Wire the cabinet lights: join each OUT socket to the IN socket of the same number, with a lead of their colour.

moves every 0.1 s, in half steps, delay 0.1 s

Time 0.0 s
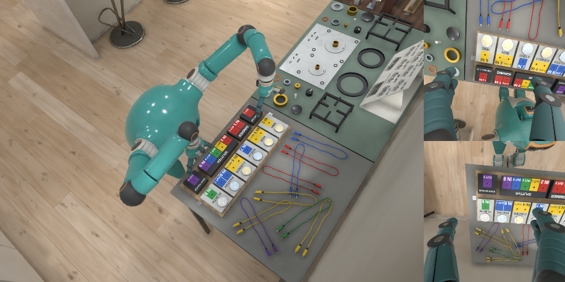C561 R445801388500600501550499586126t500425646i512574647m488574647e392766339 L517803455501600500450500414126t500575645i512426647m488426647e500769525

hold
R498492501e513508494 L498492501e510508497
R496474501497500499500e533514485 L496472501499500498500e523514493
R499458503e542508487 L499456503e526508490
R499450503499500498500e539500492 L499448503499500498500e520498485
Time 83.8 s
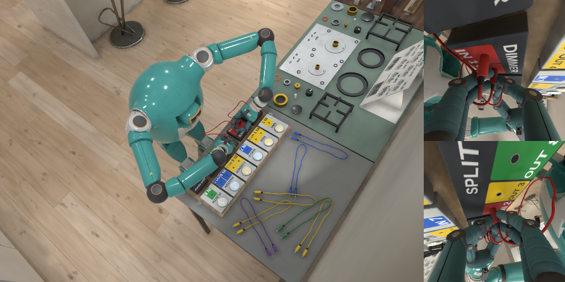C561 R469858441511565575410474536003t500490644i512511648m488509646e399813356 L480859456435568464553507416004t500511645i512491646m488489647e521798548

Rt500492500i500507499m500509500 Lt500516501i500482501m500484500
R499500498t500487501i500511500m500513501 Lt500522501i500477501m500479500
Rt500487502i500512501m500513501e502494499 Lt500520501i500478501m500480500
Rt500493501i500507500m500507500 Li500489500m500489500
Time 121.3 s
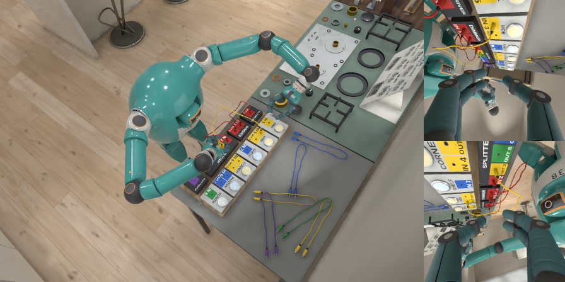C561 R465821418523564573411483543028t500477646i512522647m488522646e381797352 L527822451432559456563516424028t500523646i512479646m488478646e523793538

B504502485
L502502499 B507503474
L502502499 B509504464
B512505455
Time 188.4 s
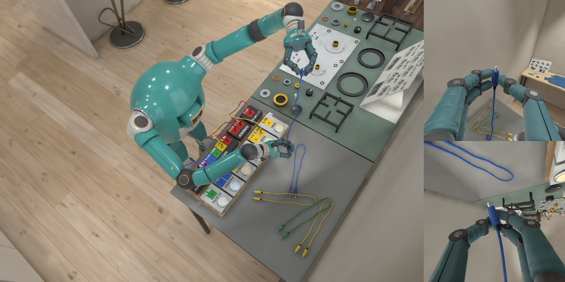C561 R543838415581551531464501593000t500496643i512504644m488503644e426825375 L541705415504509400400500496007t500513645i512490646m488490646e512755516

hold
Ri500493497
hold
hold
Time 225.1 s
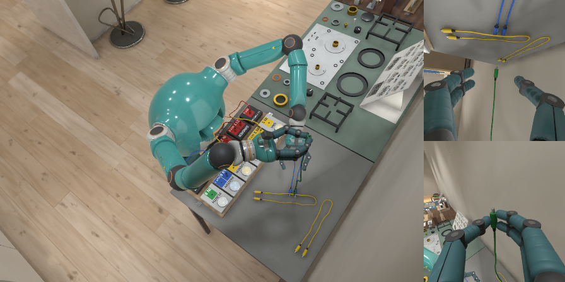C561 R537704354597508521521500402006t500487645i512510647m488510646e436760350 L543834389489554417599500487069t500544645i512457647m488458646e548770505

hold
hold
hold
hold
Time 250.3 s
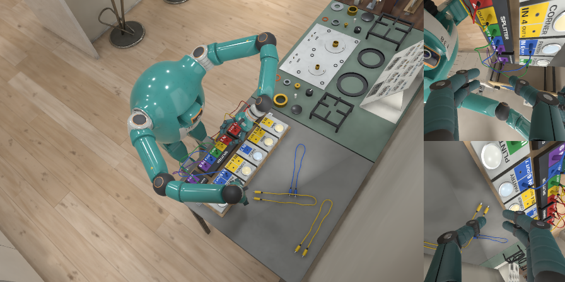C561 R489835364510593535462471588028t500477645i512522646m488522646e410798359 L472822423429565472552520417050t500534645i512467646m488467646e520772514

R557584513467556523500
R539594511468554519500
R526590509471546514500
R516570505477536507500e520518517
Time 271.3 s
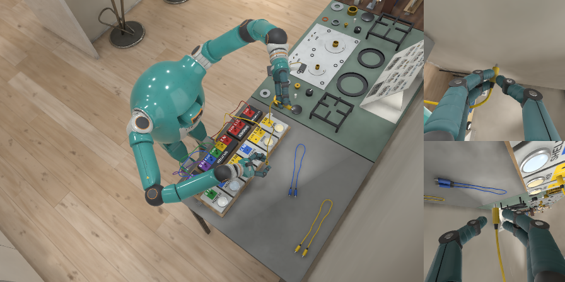C561 R515838397578548539461488592024t500480645i512520647m488521646e396818355 L526713390505518402501402482003t500511645i512492646m488490647e503746506

hold
Rt500499500
hold
hold
R496500499499500504500t500506500i500495500m500495500
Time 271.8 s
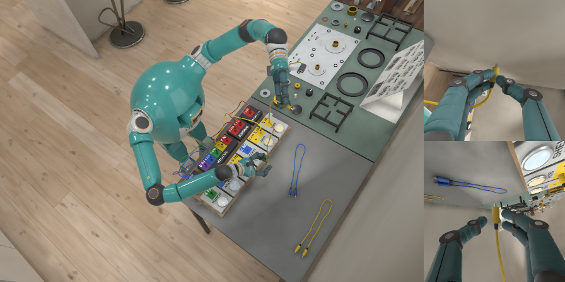C561 R515838397578548539462489592025t500479646i512520647m488520647e397818356 L526713390505518402501402482003t500511645i512492646m488490647e503746506

R494500500498500507500
R496500501t500506500i500494500m500495500
R498500501t500506500i500494500m500495500
Rt500506500i500494500m500495500
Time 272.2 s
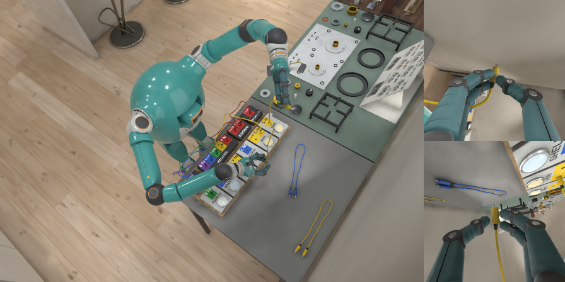C561 R515838397577551538462488592015t500484646i512516647m488516647e397817355 L526713391505518402501402482003t500511645i512492646m488490647e503746506

Rt500506500i500494500m500495500
Rt500501500i500499500m500495500
Rt500504498i500496498m500497499
Rt500511495i500491496m500493497
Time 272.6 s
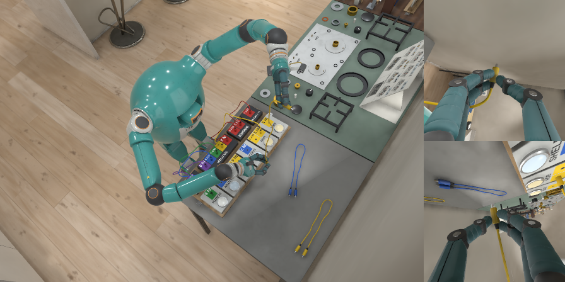C561 R514838397577551538462488592007t500488647i512512648m488512647e397817355 L526713390505518402501402482003t500511645i512492646m488490647e503746506

Rt500517492i500487494m500490495
Rt500513494i500490496m500492496
Ri500489495m500492496
Ri500489496 Lt500486494m500518491
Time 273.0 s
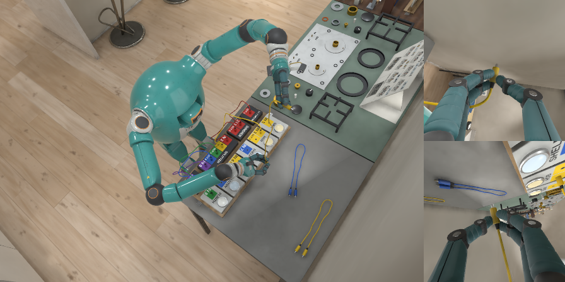C561 R514838397577551538462488592004t500490645i512511647m488510646e397817355 L526713390505518402501402482003t500511645i512492646m488490647e503746506

Rm500492497
L501502502
R494500502501498502500 L499516511504504505500
R489498504499494503500 L499538523509506514500
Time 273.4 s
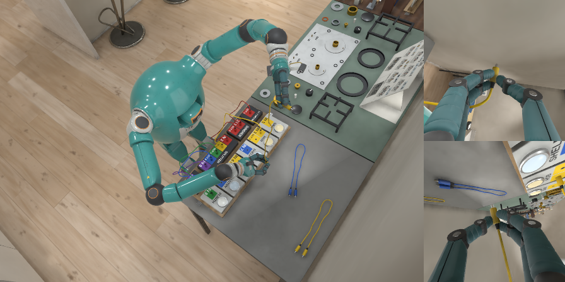C561 R514838397577551538462488592004t500490645i512511647m488511646e397817355 L526713391505518402501402482003t500511645i512492646m488490647e503746507

R487496504499490503500 L501568544514510525500
R483496505499486504500 L500596561519514534500
R477496507497484505500 L500606567522514537500
R471492509497480505500 L498606568524514536500
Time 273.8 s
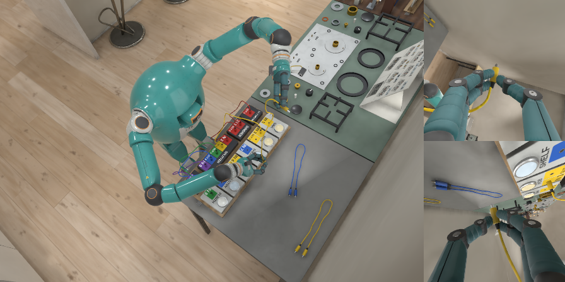C561 R511838398573553544456488589004t500490645i512511647m488511646e396816355 L526728399494527404516405472003t500511645i512492646m488491646e510751517

R468492510497478505500 L496610566527514538500
R468494510498478507500 L496614566529514539500e520536550
R468492510500478506500 L495614563530512536500
R468492510499476504500 L491610557532510534500
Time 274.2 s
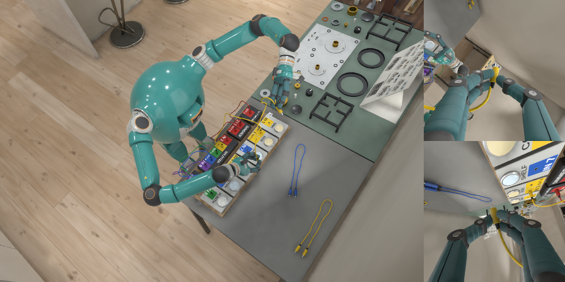C561 R504836401563557553443488581004t500490645i512511647m488511646e395816354 L525753414475541412538421453003t500511645i512492646m488491646e516760530

R466494511499476504500 L487612552533510531500
R466494511500476506500 L484612549535508531500
R470494510499476504500 L481618546537506530500
R471494509499476504500 L476622543539506530500e509524508
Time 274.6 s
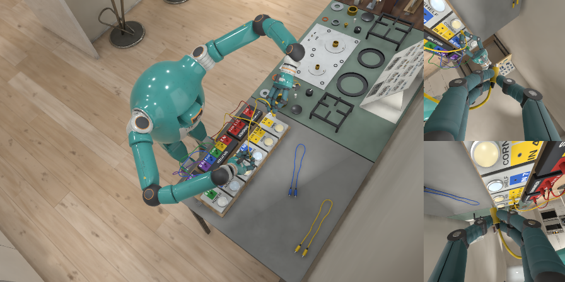C561 R496835403551559563430486570004t500490645i512511647m488511646e394816354 L521778427458552426551446433003t500511645i512492646m488491646e518768537

R471498509501478504500e504494501 L474620538538506528500e508520499
R472498511501476504500 L470616532539506525500
R475500508501476504500 L468618531541504525500
R480508509501478504500 L467624529543504524500
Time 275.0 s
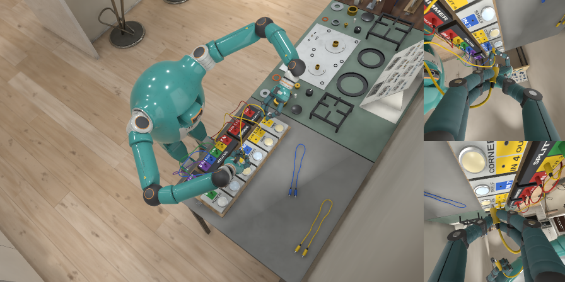C561 R490833405537560571419484556004t500490645i512511647m488511646e395815355 L515804436443561444557479420003t500511645i512492646m488491646e520773538

R482510508501478504500 L472616524540504519500
R482512508503478503500 L476604516536502514500e511524467
R482526510503486501500 L482584510521500508500e507518477
R481540512 L489568504507500502500
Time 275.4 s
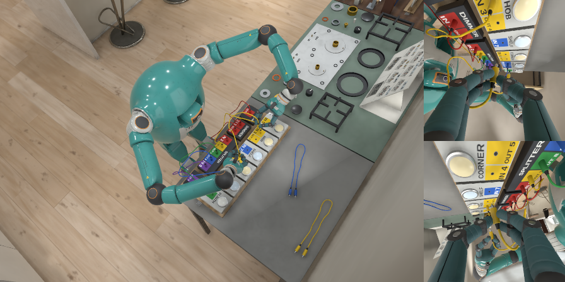C561 R485836407523560577411481542004t500490645i512511647m488511646e398817356 L509830442433565464556513418003t500511645i512492646m488491646e523780533

R485548511 L492562501
R494550508 L494564500
R500550506e497518503 L495560497
R504542505 L494550495
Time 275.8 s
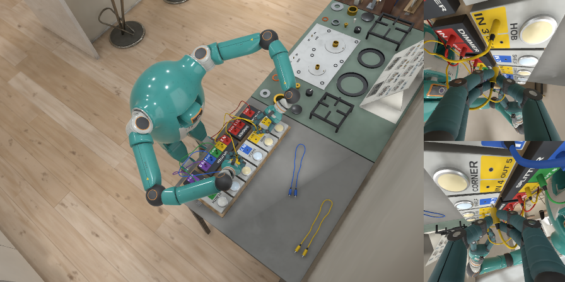C561 R482845410522560577410481540004t500490645i512511647m488511646e396823356 L506844442432565466555516418003t500511645i512492646m488491646e525785531

R503524501 L497528497
L500510500t500484492i500511495m500514494
hold
hold
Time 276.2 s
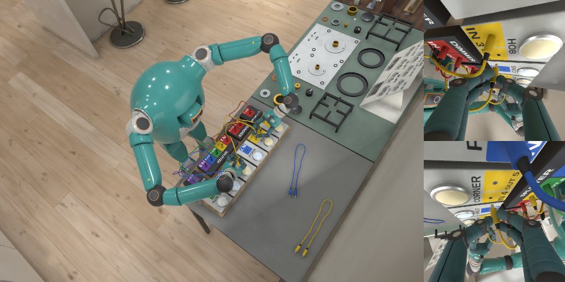C561 R483851410521560577410481540004t500490645i512511647m488511646e395825357 L506852442432565466555516418003t500511645i512492646m488491646e525788530

hold
hold
Ri500488495
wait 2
R501510502497496505500 L504512501504500499500
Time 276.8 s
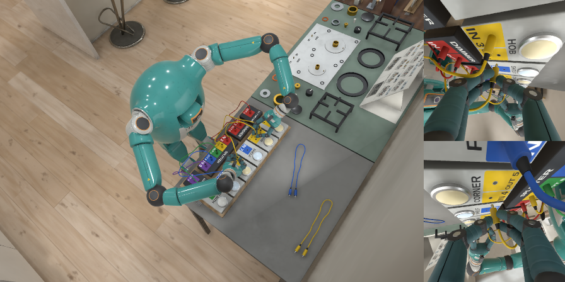C561 R482851410522560577410481540004t500490645i512511647m488511646e395825357 L506852442432565466556516418003t500511645i512492646m488490647e525788530

R503520503496494508500 L507524502505500496500
R506518505 L503522501503502497500
R504512505 L497514499502502499500
R501510502 L497510497
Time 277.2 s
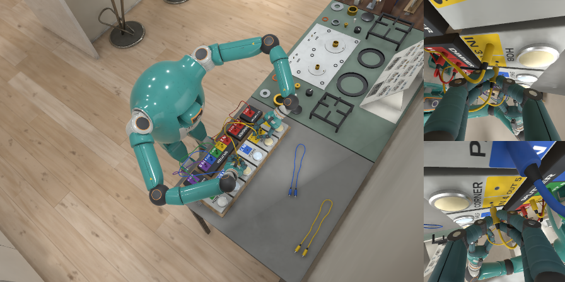C561 R483855411517562577410479538004t500490645i512511647m488511646e398825358 L506855442433567468555517418003t500511645i512492646m488490647e525789528

R500508500 L497510499
R500508500 L500510500
R501510502 L500510500
Rt500513494i500487494m500490496
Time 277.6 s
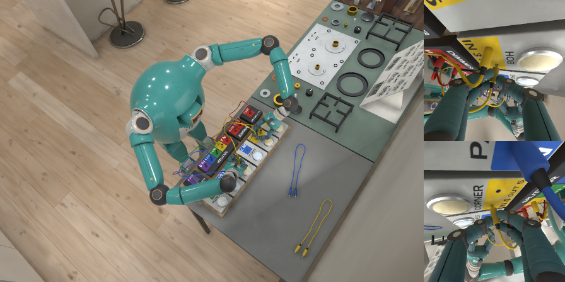C561 R483856411518562577410479538004t500490645i512511647m488511646e398826358 L506857442433567469555517418003t500510645i512492646m488490647e526790527

Rt500514494i500485494m500489496
Rt500516493i500484493m500488495
hold
hold
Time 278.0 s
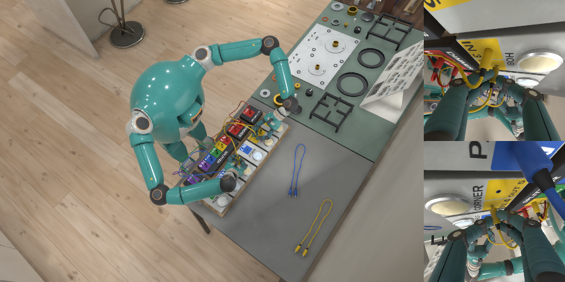C561 R483856412518561577410479538003t500490645i512511647m488511646e398826358 L506857442433567469555517418003t500510645i512492646m488490647e526791527

R500512500 L499510498
R500518500 L499516498
R500522500 L499522498
R500524500 L500524500
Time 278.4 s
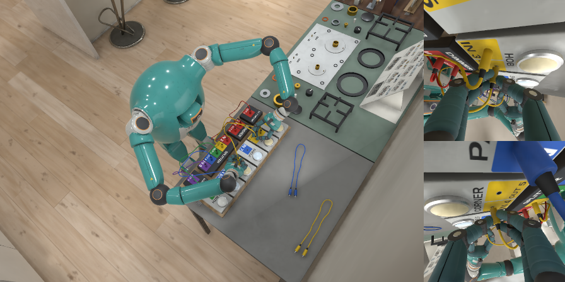C561 R483857412518561577410479538003t500491645i512511647m488511646e398827358 L506858442433567469555517418003t500510644i512492646m488490647e526791527

hold
R499516498t500516492i500486494
L499516498
hold
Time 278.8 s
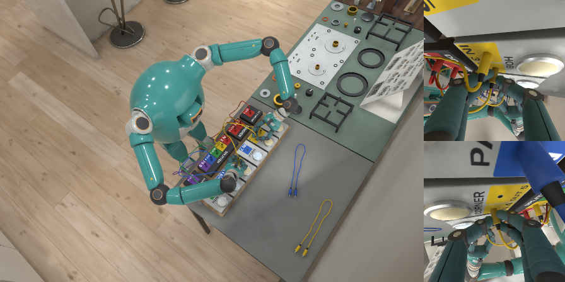C561 R483858412518561577410479538003t500491645i512511647m488511646e398828359 L506859442433567468555517418002t500510644i512491646m488490647e526792527

hold
R499506496 L500506500
R498496494 L503496501
L503494501
R499496496
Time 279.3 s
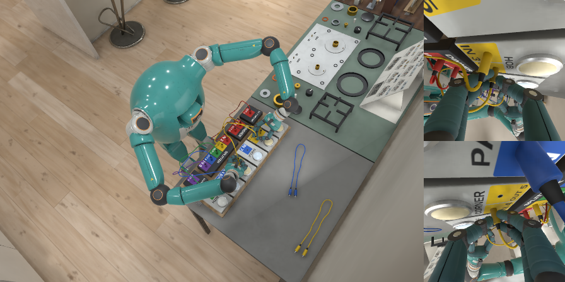C561 R483858411517561577410478538003t500491645i512511647m488511646e398828359 L506858442433567469555518418002t500510644i512492646m488490647e526792527

R499496496500500500500
hold
R499498498
hold
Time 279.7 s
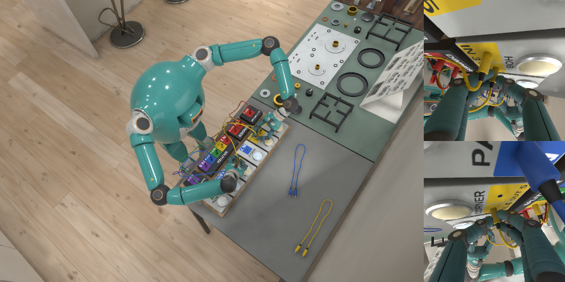C561 R483858411517562577410478537003t500491645i512511647m488510646e398827358 L506858442433567469555517418002t500510644i512492646m488490647e526791527

hold
Rt500513493i500487495m500490496 L499498498t500487494i500509496m500512495
Rt500503497i500497497m500498498 Lt500497497i500500498m500502497
R499500498t500491500i500507499m500508500 Lt500509500i500490500m500492499
Rt500487501i500510500m500511501 L500500500t500513501i500487501m500489500
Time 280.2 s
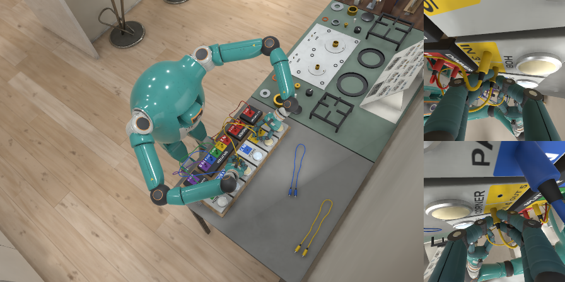C561 R483858411517562577410478538004t500490645i512512647m488511646e398827359 L506858442433567469555517418003t500510644i512491646m488490647e526791527

Rt500487501i500511501m500512501 Lt500513502i500486502m500488501
Rt500493500i500506500m500507500 Lt500507501i500493501m500493500
Ri500502500m500502500 Lt500502500i500498500m500498500
hold
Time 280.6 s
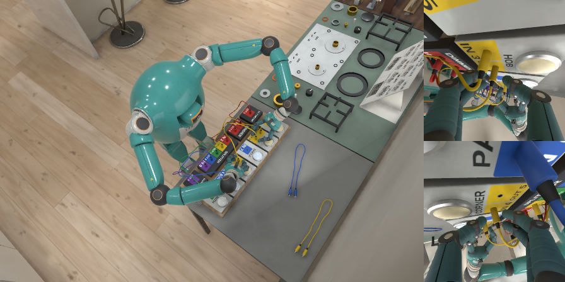C561 R483858411517561577410479538028t500477645i512522647m488522647e398827358 L506858442433567469555517418029t500523645i512478647m488478647e526791527

hold
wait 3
R498486492 L505486503e498486501
R495462483 L517462507
R493434471e496460487 L529434512
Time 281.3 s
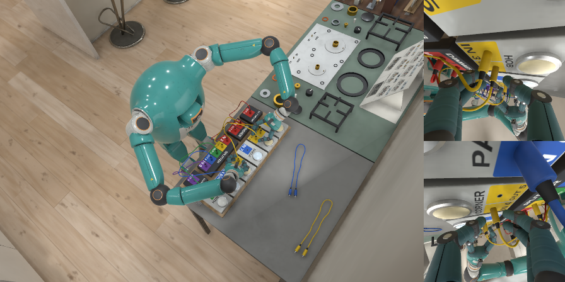C561 R483856410517561577410478538028t500477645i512522646m488522647e398825358 L507856442433567469555517418028t500523645i512478647m488478647e525789528

R494410460e498448486 L539410517
R503396455e510444491 L543396509
R516392459e527444498 L544392492
R523406467e535450504 L537406484
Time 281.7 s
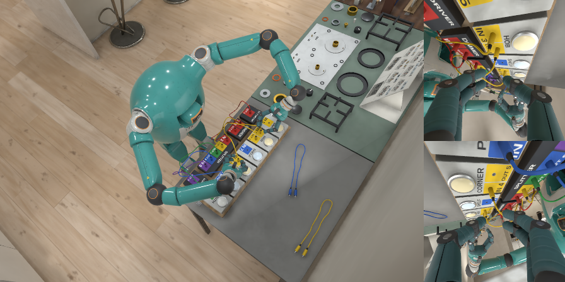C561 R482838403518562577410479538028t500477645i512522646m488522647e398817356 L515838445433567468555517419028t500523645i512478647m488478647e524783530

R522426476e532458507 L529428485
R514454485 L518454490
R506482494
L501498497
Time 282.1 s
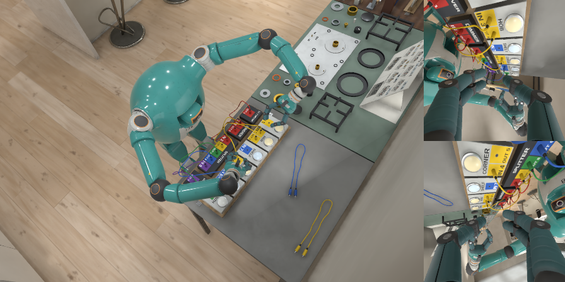C561 R487822397517561577410478537028t500477645i512522646m488522647e405807357 L521822442433567469555517418028t500523645i512478647m488478647e523778525

R500500500
L500500500
hold
hold
B504500497
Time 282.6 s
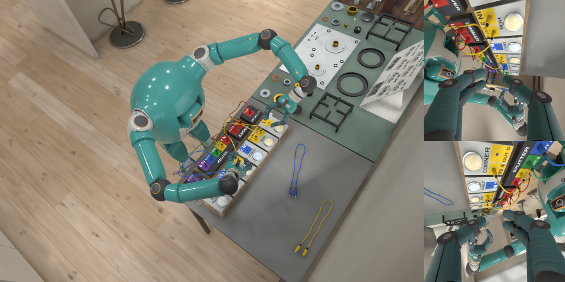C561 R487821397517561577410478537028t500477645i512522646m488522647e405807357 L521822441433567469555517418028t500523645i512478647m488478647e523778525

B516501489
B532502478
B545502469
B551502465
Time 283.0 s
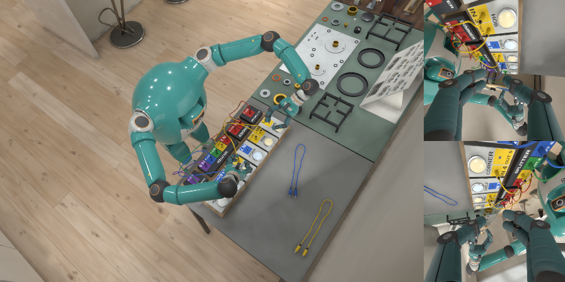C561 R488821391520562576411479540028t500477645i512522646m488522647e406807353 L524821434432567471553517417028t500523645i512478647m488478647e530778517

B549502466
B538501473
B523501484
hold
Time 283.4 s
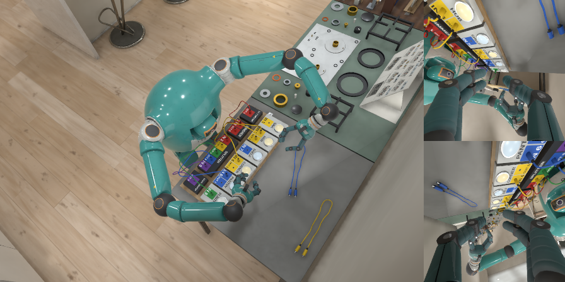C561 R496822368527561574416478549028t500477645i512522646m488522647e409807341 L536822408429567478544518412028t500523645i512478647m488478647e549778491

hold
hold
hold
hold
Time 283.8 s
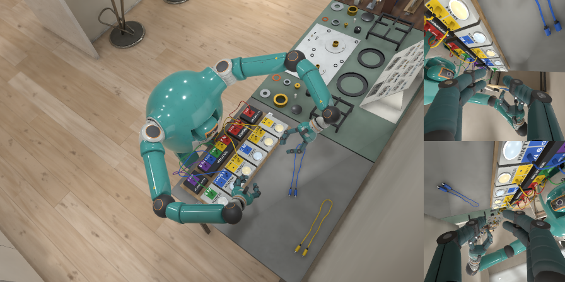C561 R496821368528562574416479550028t500477645i512522646m488522647e409807339 L536821407429567478543517411028t500523645i512478647m488478647e550778489

hold
hold
hold
hold
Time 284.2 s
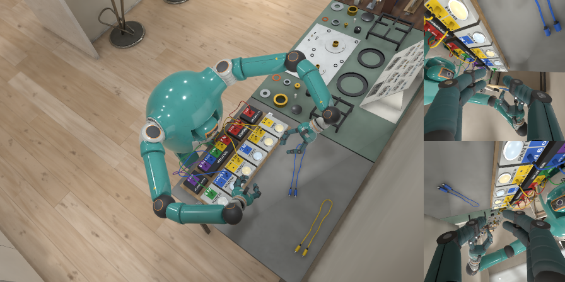C561 R496822367528561574416478550028t500477645i512522646m488522647e409807339 L536822407429567479543517412028t500523645i512478647m488478647e550778489

hold
Rt500493500i500507500m500507500 L505508482488516487500
Rt500489500i500511500m500511500 L509516463473532475500
L510520453469540470500
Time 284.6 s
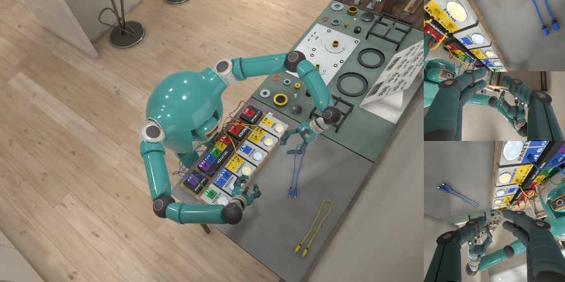C561 R496821367528562574416478550035t500473645i512525647m488525647e409807339 L537823404432570480536509407028t500523645i512478647m488478647e550779485

L513522450469542468500
L513522450469546468500
L512522452471548469500
L512522452473550469500
